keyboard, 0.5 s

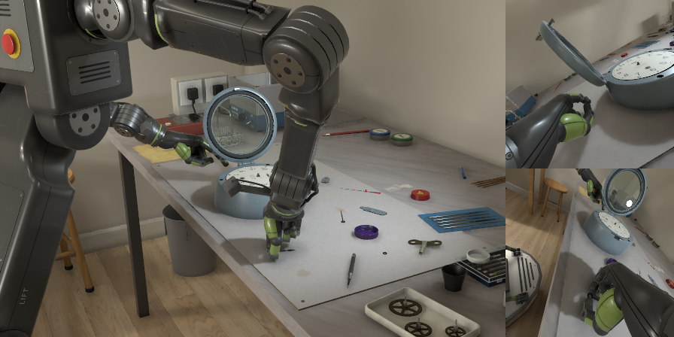R 13 559 1097, -10 99 -1, -3 0 100, 5, tips 17 32 106, 18 61 107, 6 44 74, -10 40 66, -22 39 59. L -149 528 1491, 36 93 -9, -88 31 -36, 0, tips 33 -78 94, 29 -110 122, 5 -40 64, -10 -38 59, -22 -37 54. Base. Camera 554, -1 33 94, 100 4 0

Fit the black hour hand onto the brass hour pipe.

R> x5 thumb 0 4 1 index 0 -4 0
